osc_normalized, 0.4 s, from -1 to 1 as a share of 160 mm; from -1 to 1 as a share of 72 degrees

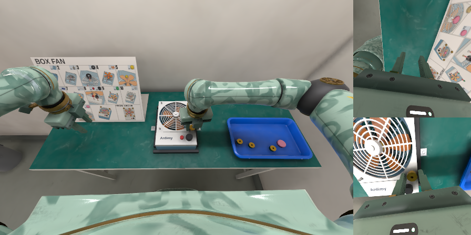R 399 -74 88, 0 0 -100, 11 -99 0, 32. L 389 341 141, 0 0 -100, 100 -7 0, 36. Base. Camera 152 -1 565, 53 -1 -85, -2 -100 0

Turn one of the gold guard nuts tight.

[0.000, 0.003, 0.001, -0.011, -0.003, 0.715, 0.41, 0.000, 0.000, 0.000, 0.000, 0.000, 0.000, 0.35, 0.000, 0.000, 0.000]
